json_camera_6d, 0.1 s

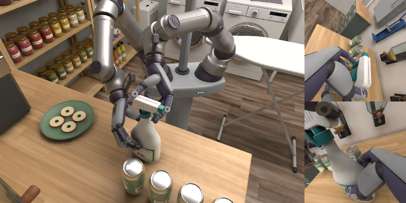R -33 121 687, 73 68 9, -48 60 -63, 51, tips 17 16 137, 25 83 138, 5 83 138, -15 82 134. L -20 25 592, -57 76 -33, -79 -61 -5, 39, tips 18 -6 137, 26 -92 139, 5 -32 87, -11 -28 77. Camera 653, 1 -72 -69
{"right": {"position": [-0.033, 0.121, 0.687], "rotation": [0.488, -0.415, -0.768, -0.485, 0.603, -0.633], "gripper": 0.051, "thumb": [0.017, 0.016, 0.137], "index": [0.025, 0.083, 0.138], "middle": [0.005, 0.083, 0.138], "ring": [-0.015, 0.082, 0.134]}, "left": {"position": [-0.020, 0.025, 0.592], "rotation": [0.242, -0.227, -0.943, -0.788, -0.613, -0.055], "gripper": 0.039, "thumb": [0.018, -0.006, 0.137], "index": [0.026, -0.092, 0.139], "middle": [0.005, -0.032, 0.087], "ring": [-0.011, -0.028, 0.077]}}

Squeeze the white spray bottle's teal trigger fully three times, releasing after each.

{"right": {"position": [-0.033, 0.121, 0.687], "rotation": [0.487, -0.412, -0.770, -0.486, 0.605, -0.631], "gripper": 0.036, "thumb": [0.018, 0.037, 0.134], "index": [0.025, 0.073, 0.137], "middle": [0.005, 0.076, 0.136], "ring": [-0.015, 0.078, 0.133]}, "left": {"position": [-0.018, 0.026, 0.591], "rotation": [0.233, -0.236, -0.943, -0.795, -0.605, -0.045], "gripper": 0.024, "thumb": [0.018, -0.026, 0.136], "index": [0.025, -0.076, 0.137], "middle": [0.005, -0.031, 0.085], "ring": [-0.011, -0.028, 0.075]}}
